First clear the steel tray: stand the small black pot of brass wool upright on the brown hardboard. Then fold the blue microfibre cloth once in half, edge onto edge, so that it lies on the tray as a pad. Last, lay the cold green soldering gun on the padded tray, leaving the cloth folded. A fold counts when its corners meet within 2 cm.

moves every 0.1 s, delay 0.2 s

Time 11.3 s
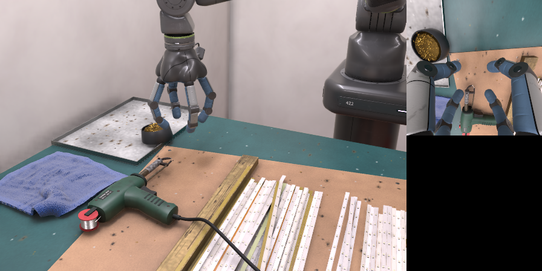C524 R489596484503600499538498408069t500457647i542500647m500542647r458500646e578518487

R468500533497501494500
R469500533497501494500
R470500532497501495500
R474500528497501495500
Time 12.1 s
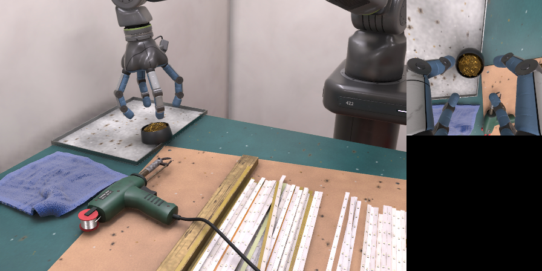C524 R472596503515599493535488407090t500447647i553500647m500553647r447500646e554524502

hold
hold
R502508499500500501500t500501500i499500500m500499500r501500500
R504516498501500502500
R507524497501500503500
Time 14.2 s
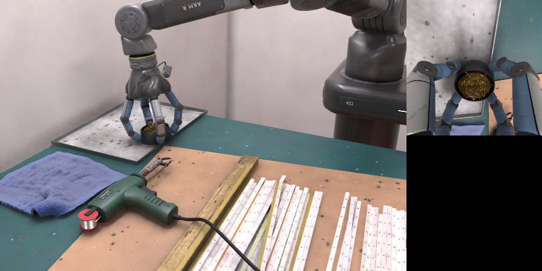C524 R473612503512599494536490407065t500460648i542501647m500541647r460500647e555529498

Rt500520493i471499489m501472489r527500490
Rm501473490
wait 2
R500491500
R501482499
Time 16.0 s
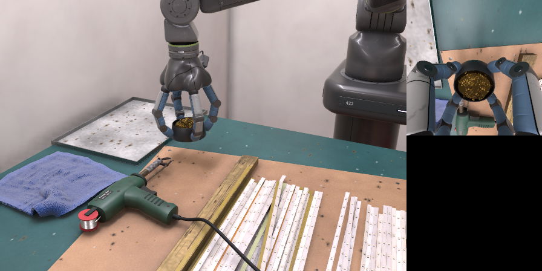C524 R494600478502600499538498408063t500460646i540500646m500539646r461500646e580518485

R511530488
R504528495
R501523498
R500518500
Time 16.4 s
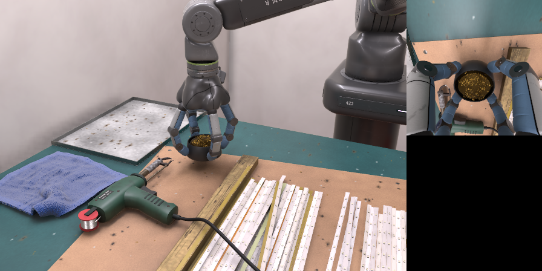C524 R501607470500600500539500408063t500460646i540500646m500539646r461500646e589520481

R500511500
hold
R500502500
hold
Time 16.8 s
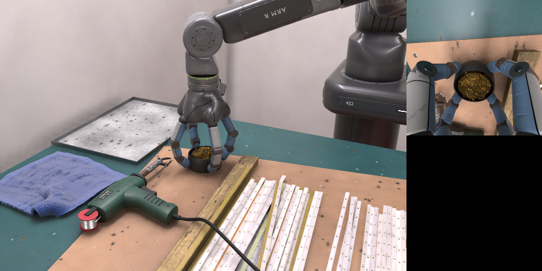C524 R501612470500600500539500408063t500460646i540500646m500539646r461500646e588523480

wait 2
R500500500t500515496i479498494m501480494r520500494
Rt500505499i493499499m500493499r507500499
Rt500499500i501500500m500501500r499500500
Rt500499500i501500500m500501500r499500500
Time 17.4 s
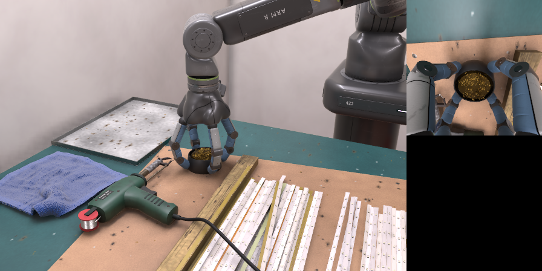C524 R501613470500600500539500408063t500460646i540500646m500540646r461500646e588524480

Rt500498500i501500500m500502500r498500500
Rt500498500i501500500m500502500r498500500
Rt500494500i505500500m500506500r494500500
Rt500494500i507500500m500507500r493500500
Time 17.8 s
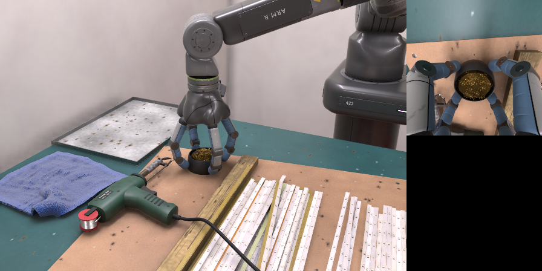C524 R501613470500600500539500408068t500458646i543500647m500542646r459500646e588524480

Ri506500500
Ri503500500
Rt500499500
hold
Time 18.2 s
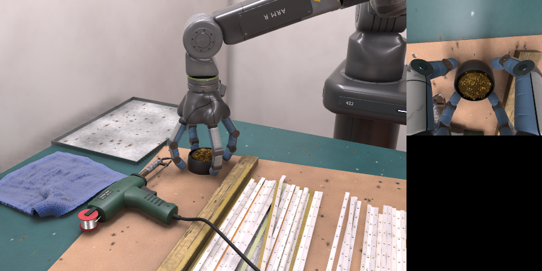C524 R501613470500600500539500408081t500452646i549500647m500549646r452500646e588524480

hold
R500490500
R500479500500500501500
R497463500
R491454501501500503500t500503500i497500500m500497500r502500500
R474455504502500507500i495500499m500495500r504500500
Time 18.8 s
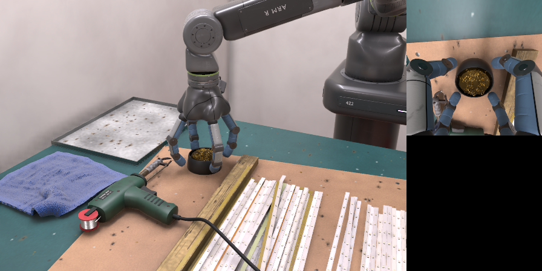C524 R501609470500600500539500408082t500451646i549500647m500549646r452500646e588523480

R457463507504500511500t500510499i485500498m500485498r515500498
R441477510505500515500t500501500i498500500m500498500r502500500
R431487512506500518500
R427494512506499519500i506500501m500506501r494500501
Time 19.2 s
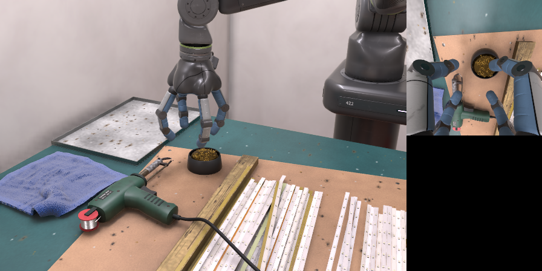C524 R493596471493600502539505408067t500457646i541500646m500541646r459500645e588519482

R425497512506499520500
R424498512506499520500
R425499511506500520500
R426499511506500520500
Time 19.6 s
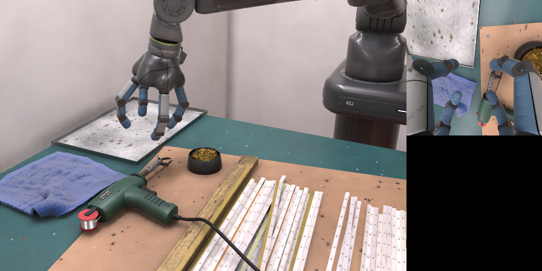C524 R471594475474596509537518409074t500454646i545500647m500545647r455500646e579525483

R431499511506500519500
R442499509505499516500
R456500507503499512500
R473500504
